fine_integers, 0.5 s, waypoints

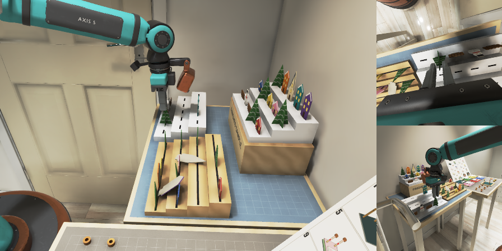R 525 443 90, 5 1 -100, -27 96 0, 16. Camera 837 -243 475, -26 81 -53, 95 32 2
52514,44284,8995,-4206,30586,112,1565

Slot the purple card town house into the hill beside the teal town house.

57175,37560,12798,1062,30667,-1768,1566
